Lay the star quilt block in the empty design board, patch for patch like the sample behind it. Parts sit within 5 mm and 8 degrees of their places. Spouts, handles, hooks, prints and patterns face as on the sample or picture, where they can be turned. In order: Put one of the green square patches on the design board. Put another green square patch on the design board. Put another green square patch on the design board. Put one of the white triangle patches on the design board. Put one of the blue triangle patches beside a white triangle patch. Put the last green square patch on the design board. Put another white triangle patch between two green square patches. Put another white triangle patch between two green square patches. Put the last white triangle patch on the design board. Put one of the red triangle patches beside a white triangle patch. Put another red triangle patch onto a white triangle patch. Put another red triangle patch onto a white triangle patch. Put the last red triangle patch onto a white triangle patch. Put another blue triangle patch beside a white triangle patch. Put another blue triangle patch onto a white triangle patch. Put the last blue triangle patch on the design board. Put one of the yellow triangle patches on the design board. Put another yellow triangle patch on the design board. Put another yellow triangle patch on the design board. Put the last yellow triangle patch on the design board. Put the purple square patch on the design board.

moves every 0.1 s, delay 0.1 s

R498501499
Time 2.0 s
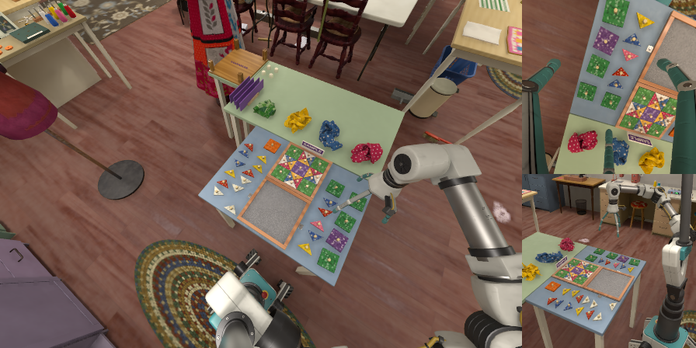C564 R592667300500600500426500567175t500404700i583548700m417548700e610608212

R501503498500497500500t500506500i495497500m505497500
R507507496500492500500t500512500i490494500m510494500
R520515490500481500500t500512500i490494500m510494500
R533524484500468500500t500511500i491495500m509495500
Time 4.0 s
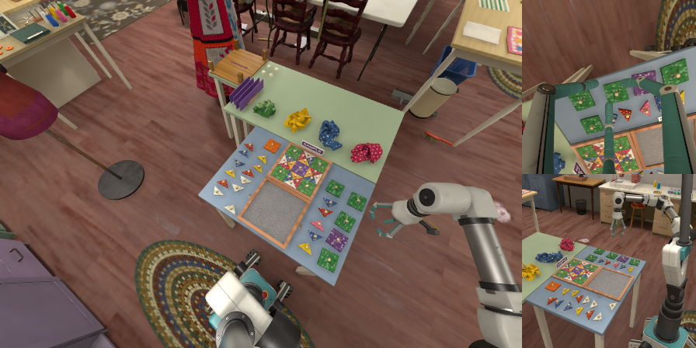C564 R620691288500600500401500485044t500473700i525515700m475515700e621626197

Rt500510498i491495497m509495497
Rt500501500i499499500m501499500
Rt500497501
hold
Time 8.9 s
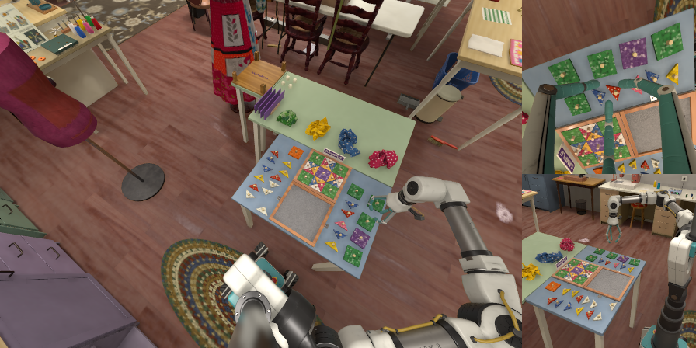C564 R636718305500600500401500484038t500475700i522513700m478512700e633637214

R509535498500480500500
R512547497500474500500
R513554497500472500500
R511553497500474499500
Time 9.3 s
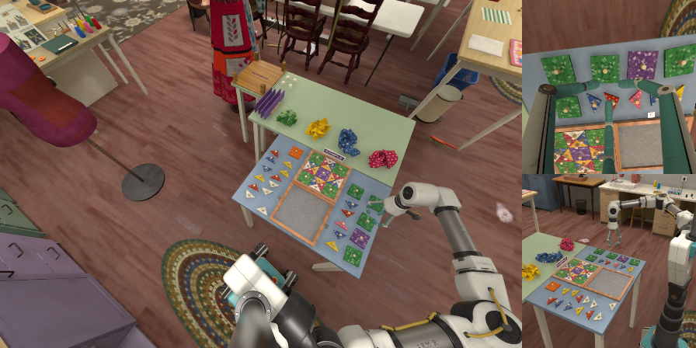C564 R639731305499600500409499460038t500475700i522513700m478512700e634642214

R508547498500480499500
R504535498501487499500
R501524499
R500512499
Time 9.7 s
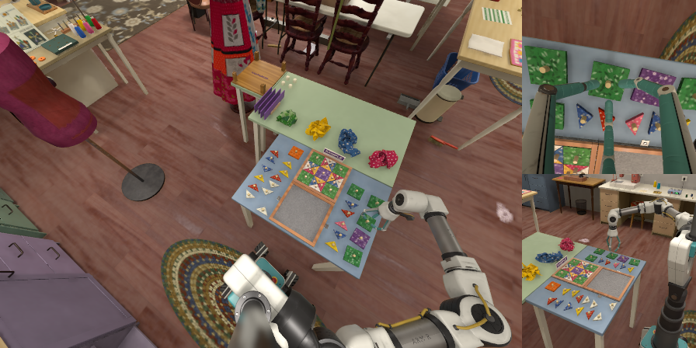C564 R643746304500600500420500440038t500475700i522513700m478512700e634651215

hold
hold
hold
R498507500t500503500i497499500m503499500
R498513501t500509500i493496500m507496500
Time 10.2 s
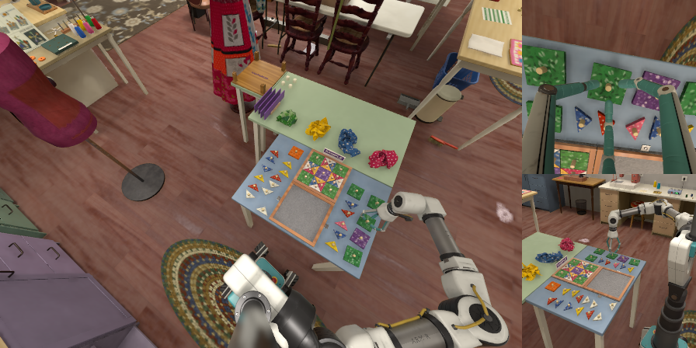C564 R643748304500600500421500439038t500475700i522513700m478512700e635652215

R498516501499500500500t500513500i490494500m511494500
R498512501t500507500i494496500m506497500
R497507500t500505498i493496498m506496498
R498504499t500503500i498499500m502499500
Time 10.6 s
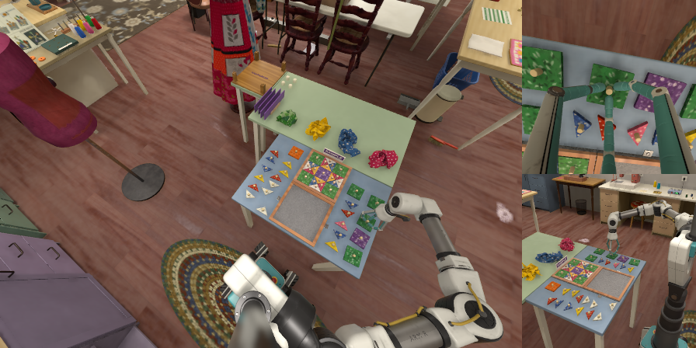C564 R643752304500600500421500439017t500486700i514508700m487508700e634655217

Rt500501500i499499500m501499500
Rt500504499i495497498m505497498
hold
R498500500t500504499i496498499m505497499
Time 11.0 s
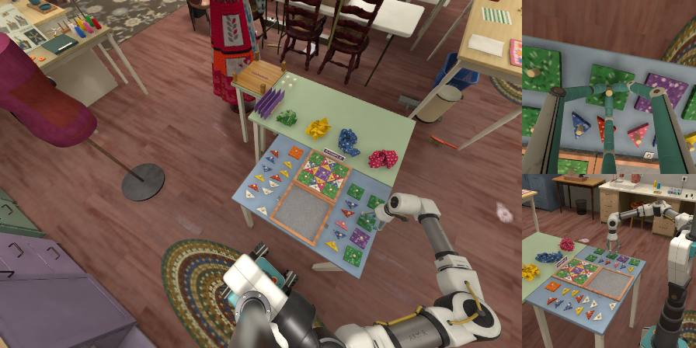C564 R643754304500600500421500439010t500489699i510506699m490506699e634655217

hold
R498498500i496498499
R498490500
R498479500i495497498m505497498e498493506
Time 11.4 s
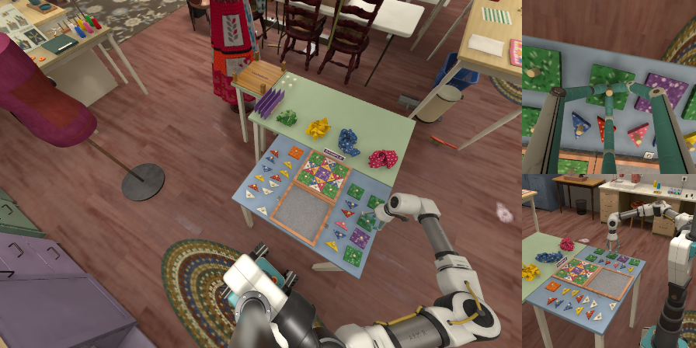C564 R643754304500600500421500439009t500490699i510505699m491506699e634655217

R494464500e498485504
R488456500
R475459501500499500500t500504499
R462470502
